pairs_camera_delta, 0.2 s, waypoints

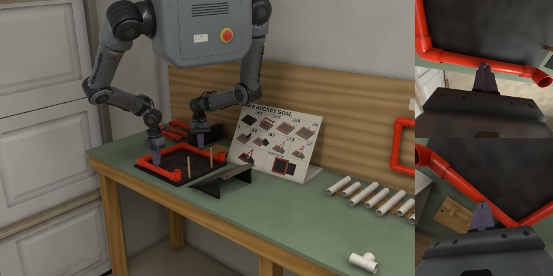R -33 33 2174, 4 93 35, -99 8 -9, 2. L -230 107 1997, 4 93 36, 70 23 -67, 2. Base. Camera 873, -4 -93 -36

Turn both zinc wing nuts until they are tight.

R: position x=-1 y=+0 z=+0 rotation rx=+0.0 ry=+0.1 rz=+0.1 grip=-1 | L: position x=+0 y=+0 z=+0 rotation rx=+0.3 ry=+4.5 rz=+1.7 grip=-2 | base forward=+0 left=+0 turn_left=+0.0
